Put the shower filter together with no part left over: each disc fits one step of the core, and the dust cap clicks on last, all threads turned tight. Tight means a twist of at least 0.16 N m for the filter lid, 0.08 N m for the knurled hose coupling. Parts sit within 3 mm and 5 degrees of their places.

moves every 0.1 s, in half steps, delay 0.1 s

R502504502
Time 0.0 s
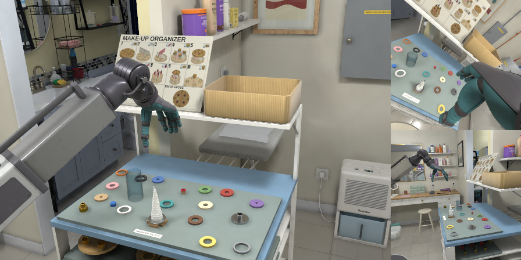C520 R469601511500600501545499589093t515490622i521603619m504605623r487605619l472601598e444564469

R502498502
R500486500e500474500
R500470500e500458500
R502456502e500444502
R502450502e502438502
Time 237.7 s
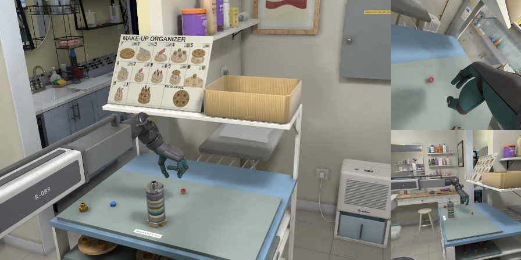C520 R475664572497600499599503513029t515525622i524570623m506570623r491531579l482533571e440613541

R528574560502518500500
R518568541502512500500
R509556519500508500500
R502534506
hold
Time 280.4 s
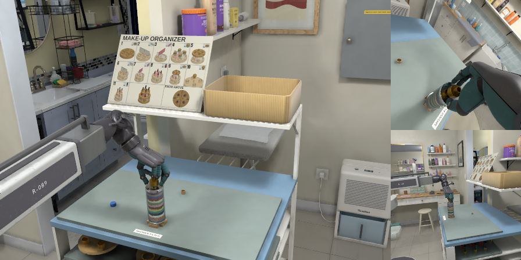C520 R460651538499600499600501495036t514522622i524573623m506574623r492530574l482531566e424603515

R500504500502388500500r499501503l500501502
R502502500502390500500l500501502
R502502500502390502500
R502502500502390502500r500501501l500501502
R502502500502390502500
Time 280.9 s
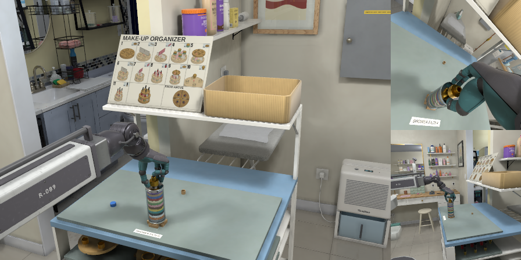C520 R460651537500600498556501583036t514522622i524573623m506573623r491531578l482531569e433603493

R504502502502390502500
R504502502502390502500
R502502502502388502500
R502502500502394504500
R502502500500430504500
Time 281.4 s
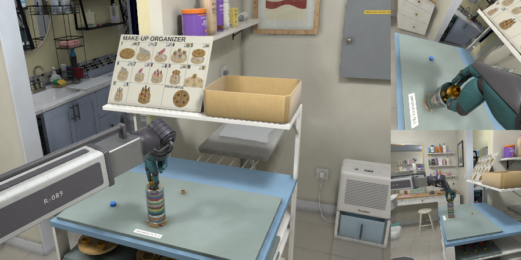C520 R460651538501600500460501592036t514522622i524573623m506573623r491532578l482532570e456603493

R502504502500472502500
hold
hold
Rt501501500i500497500m500499500
Rt501505500i500494500m500496500
R500502500i500493500m500496500
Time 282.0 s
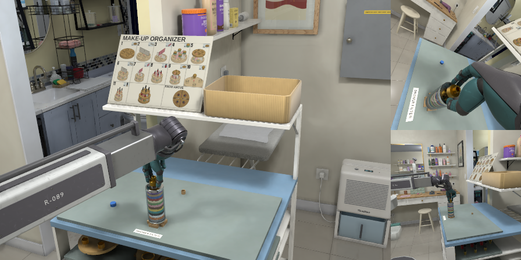C520 R460651538500600500442500581035t515522622i524571623m506573623r491532578l482532570e463603498

Rt500504500i500494500m500496500
Rt500499500m500496500
Rm500496500
Rt500505499i499496499m500499500
Rt501516496i499490498m500495498r500499496l501500498
R502504500500504500500t501517495l502499496
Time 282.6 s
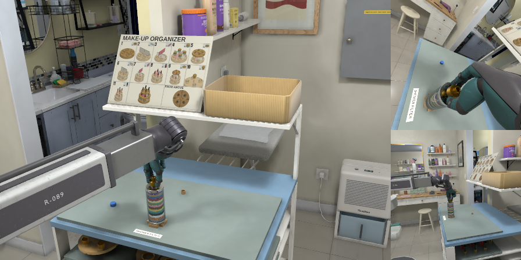C520 R460651538500600500442500581026t515524622i524565623m506566623r491532578l482532570e463603498

R502504502500540500500t502516495i499490498m499495498r500499496
R502504502500582500500t502518494i498488497m499494497r500499496l502500496
R500504500500606500500t503519494i497487497m499493497r500499496l502500496
R500504500500610500500t504521493i497486496m500492497r500499496l501499496
R502504500500610498500t504523492m500492497r500499496l501499496
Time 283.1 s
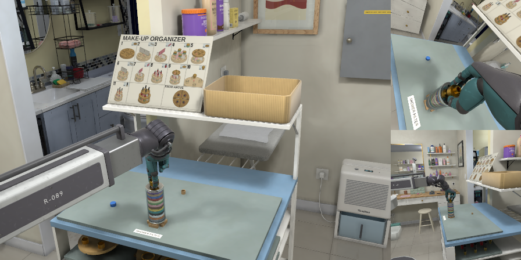C520 R460651537499600499488501599022t514527621i524564623m506565621r492530573l483531564e452603491

R502504500500610498500t504524491i498485496m500491497r500499496l500499496
R502504500500610498500r500499496
R502504502500612496500t504523491r500499496l500500498
R502504502500612496500t504521492m500491497r500500496
R502504502500612498500
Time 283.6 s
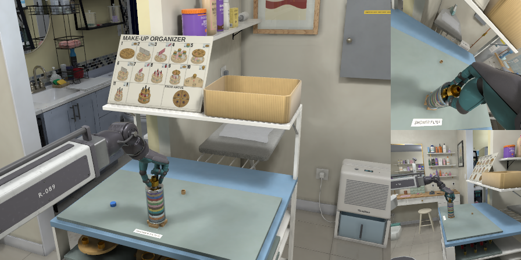C520 R460651537499600500578501563021t514528621i525564623m506565622r492529568l483530558e430604495

R502504502500610498500t504519493i497486496m500492497r500500497l500501499
R502502502498610498500t504518494r500500497
R500502500498610500500i497487497m500493498r500500497
R500502502498612500500
R500502502498610500500
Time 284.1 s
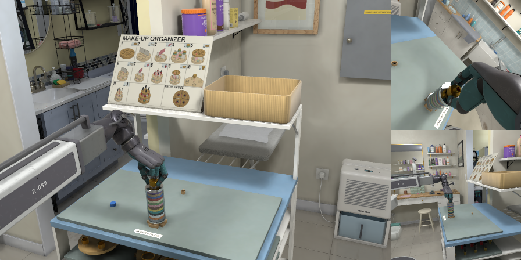C520 R460651537500600501595501467022t515528621i524564623m506565622r492529565l483531556e424603519

R500502502496604500500t504518494i498488497m499494498l501500501
R502502502496570500500t504517495i498490498m499495498
R502502502t504516495m500496498
R500502500500506502500t503513496i499491498m500497499
Rt503512496m500498499
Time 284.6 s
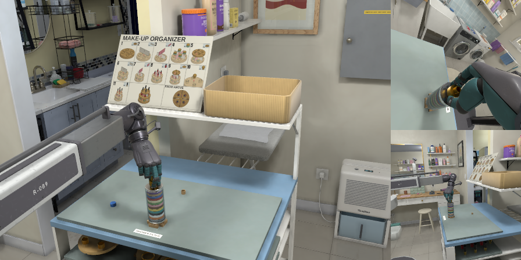C520 R460652537501600500550500413022t515527622i523564623m506565622r492529564l483531556e434604536

Rt503513496
Rt503511497i499493498
Rt501504499i499497500m500499500r500500499
Rt500499500i500501500m500501500r499500500l500500499
R502502500500502500500r499500500l499500500
Ri500501500m500501500r500500499l500500501
Rt500499500m500501500r501500500l501500501
R502504502500496500500t500497500i500503500m500503500l501500500
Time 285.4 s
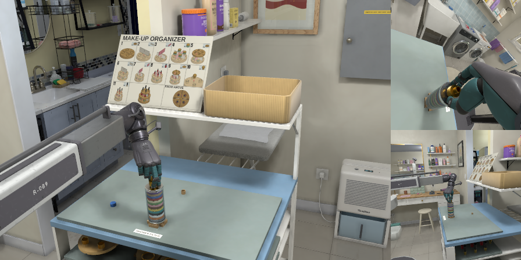C520 R460651537500600500549500413026t515525622i524566623m506567622r492529564l482531556e434603536

R502504500500466500500t500495500i500510500m500506500r500500503l500500503
R502502500500430500500t500497500i499508499r499501506l500500504
R500502498500412500500t500499500l500500509
R500502498500408500500i500500499l500500505
R502504500500408500500i500499500r500502505l500501508
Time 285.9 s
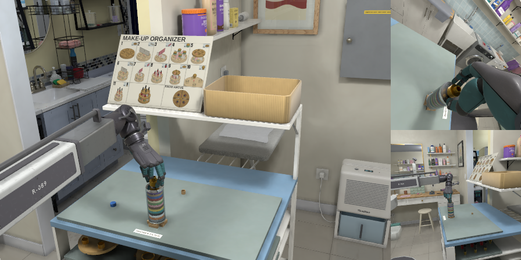C520 R460651537500600500580500440037t514521622i523574623m506573622r492529570l483531561e427603527

R502504500500410500500r500502505
R502502500500410500500r500501503l500501506
R502502498502412500500r500500502l500501502
R502504498502442500500r500500502l500501502
R502504500502478498500m501500501l500501502
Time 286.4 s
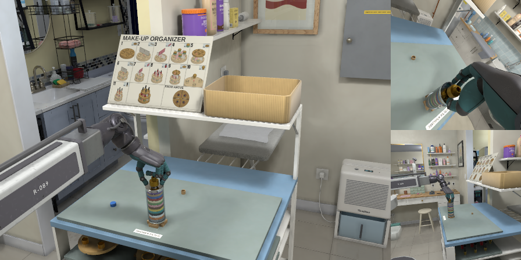C520 R460651537499600499598501519036t515522622i524573623m506573622r492531577l482532569e424603506

R502504502
hold
Rt500501500m500499500
Rt501505500i500497500m500495500
Rt500508500i500493500m500494500
Rt500509500i500490500m500494500
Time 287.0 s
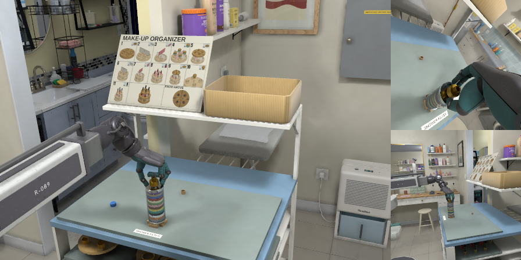C520 R460651537501600500596499528034t515523622i524573623m507572623r492531578l482532570e424604503

Rt500499500i500496500m500494500
Rt500501500i500501500m500499500
Rt501513496i499495499m499494498r500499498l501500499
Rt503525491i498489497m499489495r500499496l501499496
R502502500500502502500t502521493i499490498m499490496l502499496
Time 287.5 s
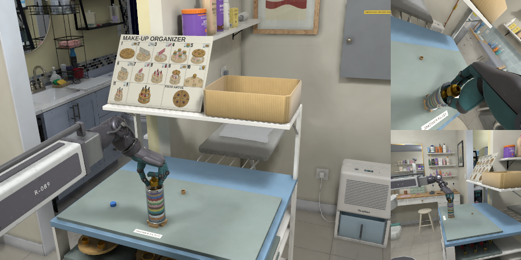C520 R460651537501600500596499528024t515528622i524567623m506566623r492531578l482532570e424604503

R502502500500526502500t502521493i499490498m500490496r500499496l502499496
R502502500500554500500t502522491i499489497m500489495r500499496l501499496
R502504502500570500500t503524491i498488497m500488495r500499496l501499496
R502502502500572500500t503527488i498487496m499486494r500499496l501499496
R500502502498568500500t504529487i498485496m499485494r500499496l501500496
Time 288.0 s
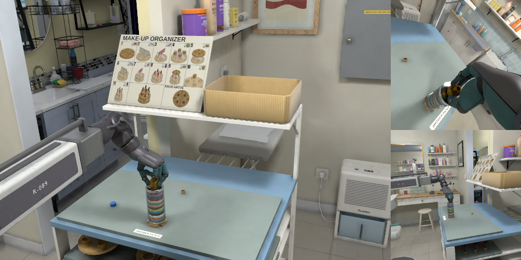C520 R460652537500600501599500489022t514529622i524566623m507566623r492530572l484530563e423604511

R500502500498564500500t506530486m499484493r500499496
R502502500498556500500r500499496l500500498
R502502500500546500500t509529487i497486496r500499496l500500498
R502502502500526500500
Rt510527488i497487496m499484493r500500497l500501499
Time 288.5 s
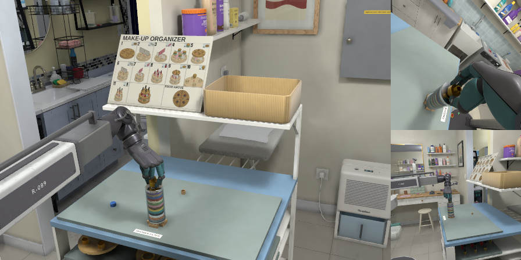C520 R460652537501600501582500442021t511530621i525565623m506567623r492528567l484530558e426604526

Rt510526489i497488497m499485494
Rt510525490r500501498
R502502500500502502500t508520492i498491497m500488495
Rt503508498i500496499m500495499r500500499
Rt499500500i501500500m500501500r500499501
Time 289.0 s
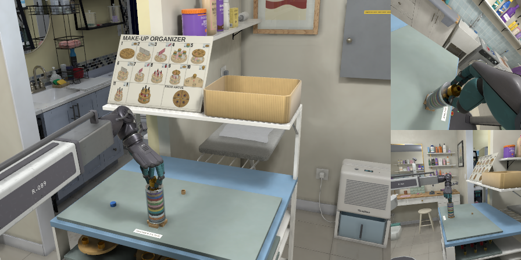C520 R460652537500600500581500441022t512529621i524565622m506567623r492529565l483531557e427604527

Rt499500500
Rt500500499i500501500m500501500
Rt500500499m500501500
Rt500498500i499502500m500503500
Rt501493500i499507500m500506500r500501502l500500503
Rt503494500i499507500m500504499r499502505l499500505
Rt503497500r499501505l499501509
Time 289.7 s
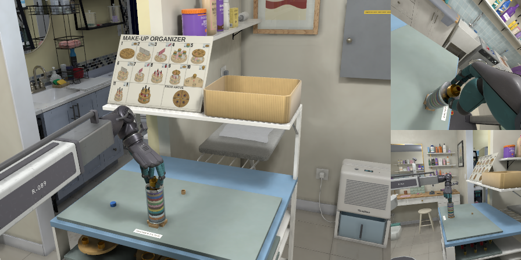C520 R460651537500600500580500441033t511523621i524571623m506573623r492528567l483531558e427604527

R502502500500494500500t503500501i500501500r499502508l499500505
R502502500500460500500i500499500l500500503
R502502500500424500500r500502504l500501502
R502502498500438500500r500501502l500501506
R502502498500472498500r500501502
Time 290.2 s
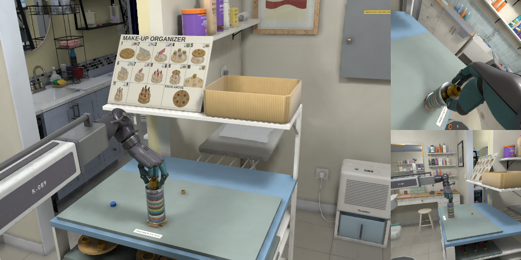C520 R460651537500600500596500471036t515522622i524573623m506573622r491531576l482532566e424603520

hold
R502504500500500500500
Rt500502500
Rt500506500i500497501m500497501
Ri500493501m500493501
Rt500505500i500494500m500490501
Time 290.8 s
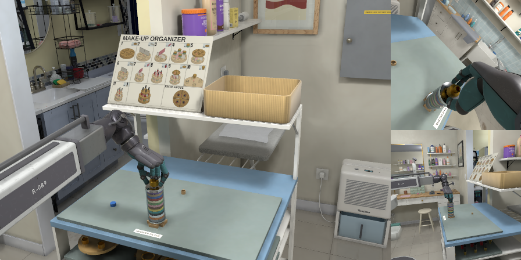C520 R460651537500600500597500477033t515524622i524573623m506573623r491532579l482532570e424604516

Rt500500499i500493500m500495500
Rt501505499i499494499m500498499
Rt502517494i498489497m500493496r500499496l501500498
Rt503528489i498485496m500487494l501499496
R500502502500502500500t503524491i498486497m500489496r500499496l502499496
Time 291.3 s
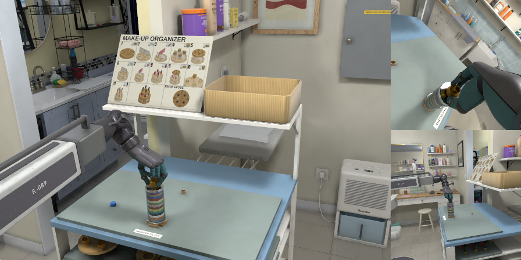C520 R460651537500600500597500477023t515527622i524565623m506566623r491532578l482532570e424604516

R500502502500518500500r500499496l502499496
R502502500500534500500r500499496l501500496
R502502502500540500500t503522492i498488497m499490496r500499496l501499496
R500502502500536500500t505521492r500499496l501499496
R500504500500520500500t508522492r500499496l500500496
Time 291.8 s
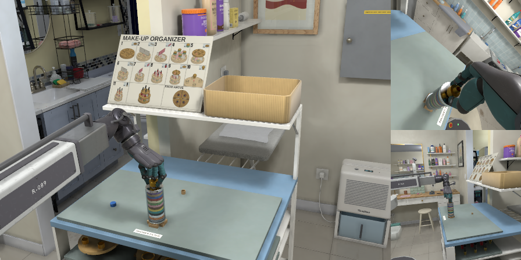C520 R460651537500600500591500458021t511528621i524564623m507566623r492530572l484531562e425604522

R502502500500508502500t510523492i497488497m499488495r500499496
R502502500t511523491i497487497r500499496
Rt512523491r500500496l500501498
Rt510519494i498490498m500490497r500500497l500500499
Rt504507498i499497499m500497499r500500499
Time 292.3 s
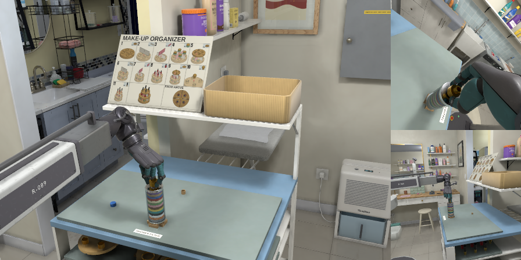C520 R460651537500600500586500450021t510528621i525564623m506566623r492529566l483531557e426604524

Rt499500500i500501500m500501500r500500502l500500501
Ri500501500
Rt501500500i500501500m500501500
Rt501499500i500502500m500501500
Rt501497500i499503500m500503500
Rt502494500i499506499m500506500r500501503l500500504
Rt504492500i499511499m500508500r500501506l500500508
Rt504495500i500508499m500505500r500502507l500500509
